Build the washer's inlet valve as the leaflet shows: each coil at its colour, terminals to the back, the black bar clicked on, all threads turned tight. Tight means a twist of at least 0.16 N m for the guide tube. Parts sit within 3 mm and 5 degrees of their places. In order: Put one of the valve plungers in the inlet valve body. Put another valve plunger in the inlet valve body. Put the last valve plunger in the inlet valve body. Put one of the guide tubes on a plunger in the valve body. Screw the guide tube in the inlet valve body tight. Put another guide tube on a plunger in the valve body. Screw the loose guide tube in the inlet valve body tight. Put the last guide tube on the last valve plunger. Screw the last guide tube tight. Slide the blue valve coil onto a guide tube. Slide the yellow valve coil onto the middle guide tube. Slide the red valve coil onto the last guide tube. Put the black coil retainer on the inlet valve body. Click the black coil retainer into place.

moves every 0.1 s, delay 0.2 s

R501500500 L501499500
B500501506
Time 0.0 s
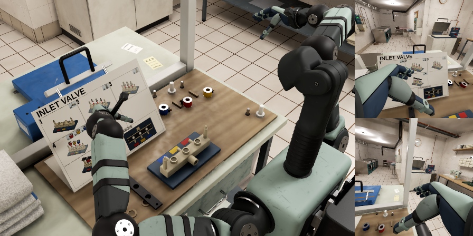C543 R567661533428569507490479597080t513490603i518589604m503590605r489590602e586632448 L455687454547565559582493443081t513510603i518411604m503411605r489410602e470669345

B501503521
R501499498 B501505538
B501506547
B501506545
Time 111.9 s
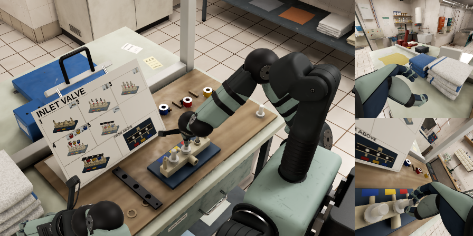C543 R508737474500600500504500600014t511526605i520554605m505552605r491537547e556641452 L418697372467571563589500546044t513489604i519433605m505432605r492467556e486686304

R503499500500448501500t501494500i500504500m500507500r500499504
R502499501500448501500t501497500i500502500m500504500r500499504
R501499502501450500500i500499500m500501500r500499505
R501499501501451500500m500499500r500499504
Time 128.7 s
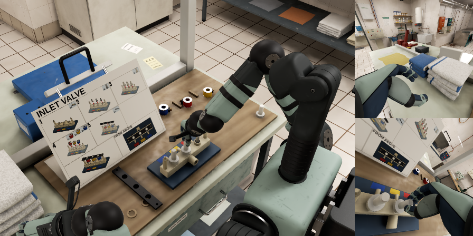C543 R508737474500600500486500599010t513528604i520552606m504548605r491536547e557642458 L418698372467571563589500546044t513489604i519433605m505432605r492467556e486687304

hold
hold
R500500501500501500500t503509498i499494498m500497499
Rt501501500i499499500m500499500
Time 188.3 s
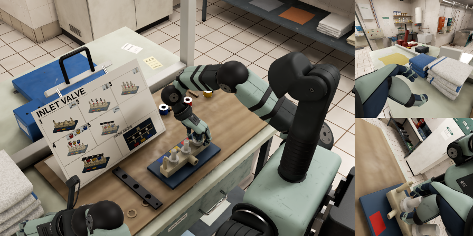C543 R518746485500600500591500457044t512511604i520568605m505568605r492534556e539663465 L418697372467571563589500546044t513489604i519433605m505432605r492467556e486687304

hold
hold
hold
hold
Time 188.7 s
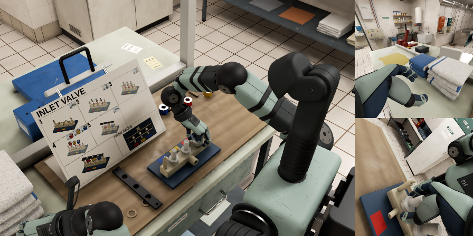C543 R518747485500600500590500457044t512511604i520568605m505568605r492534556e539663465 L418698372467571563589500546044t513489604i519433605m505432605r492467556e486687304

hold
Rt500504500i500496500m500496500
R502499500500501500500t500506500i500495500m500495500
R502499501500502500500i500495500m500495500
R502500501500502500500t500504500i500495500m500495500
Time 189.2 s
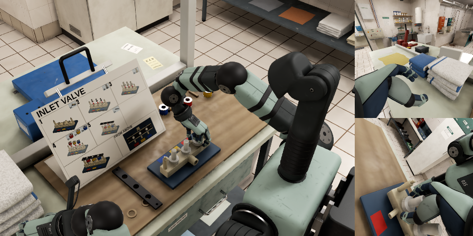C543 R518747485500600500590500457038t512514604i520565606m505565605r492534556e539663465 L418698372467571563589500546044t513489604i519433605m505432605r492467556e486687304

R502500500500502500500t500504500i500494500m500495500
R502500500500502500500i500494500m500494500
R502500500500502501500t500501500i500499500m500499500
R501500500500503501500t501510498i499495499m500495498r500500499
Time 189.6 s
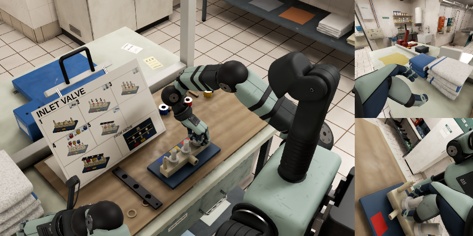C543 R518747485500600500589500454030t512517605i520559606m505560606r492534556e539663467 L418697372467571563589500546044t513489604i519433605m505432605r492467556e486687304

R501500500500506500500t502520495i499491497m500491496r500500497
R501500501500510500500t503525492i498488496m500488495
R501500500500511500500m500488495
R502499500500512500500t503524492i498487496m499486495r500500498
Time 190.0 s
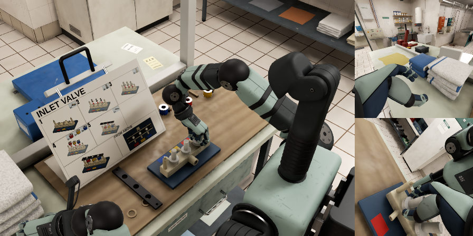C543 R518747485500600500585500448027t512519604i520558605m505560605r492534554e540663468 L418698372467571563589500546044t513489604i519433605m505432605r492467556e486687304

R502499500499512500500m499485495r500500498
R501500500499512500500t504524492r500500498
R501500499500512500500i498487497r500500498
R501499499500512500500
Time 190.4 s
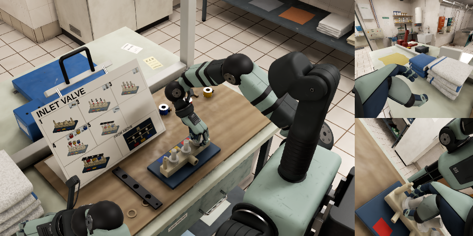C543 R518747486500600500574500432026t510520604i521558605m505560605r492534551e544662475 L418698372467571563589500546044t513489604i519433605m505432605r492467556e486687304

R501500500500512500500t507524493r500500498
R501500500500512501500
R501500500500509501500t509524492r499501498
R501500500500506500500
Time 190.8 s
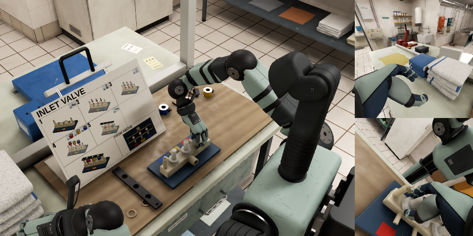C543 R518747486500600500562500422026t509520604i521558605m505560606r492534549e546661477 L418697372467571563589500546044t513489604i519433605m505432605r492467556e486687304

R501500500500505500500
R501500500499504500500
R501500500499504500500t510524492i497487496r500501499
R501500500500505500500
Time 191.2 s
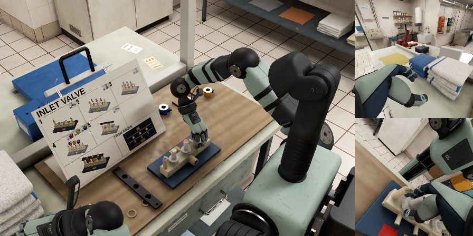C543 R518747486500600500555500417026t509521604i521558605m505560606r491535548e548660479 L418698372467571563589500546044t513489604i519433605m505432605r492467556e486687304

R501500500500505500500
R501500500500505500500
R501500500500504500500t511524492r500501500
R501500500500504500500
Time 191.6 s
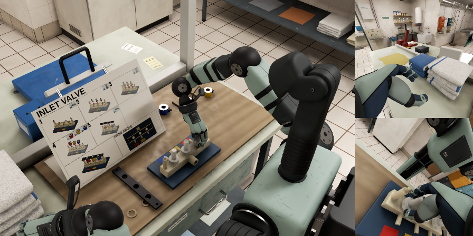C543 R518747486500600500550500414026t509521604i521558605m505560606r491536547e549660480 L418697372467571563589500546044t513489604i519433605m505432605r492467556e486687304

R501500500500505500500
R501500500500505500500t512524492
R501500500500505500500
R501500500499505500500
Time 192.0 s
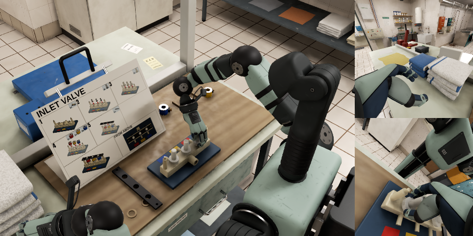C543 R518747485500600500545500411026t510520604i521558605m505560606r491537547e550659480 L418697372467571563589500546044t513489604i519433605m505432605r492467556e486687304

R501500500500499500500
hold
hold
hold
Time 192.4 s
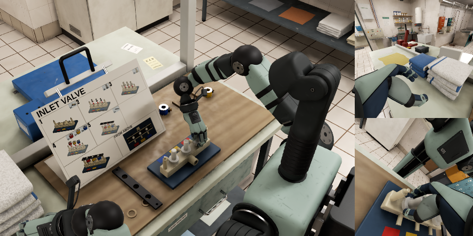C543 R518747485500600501545501411026t512520604i521558605m505560606r491537547e550659480 L418697372467571563589500546044t513489604i519433605m505432605r492467556e486687304

hold
Rt506514496i498492498m500492497
Rt501501500i500499500m500499500
Rt500499500i500501500m500501500
hold
Rt501500500i499501500m500500499
Rt501499500m500501500
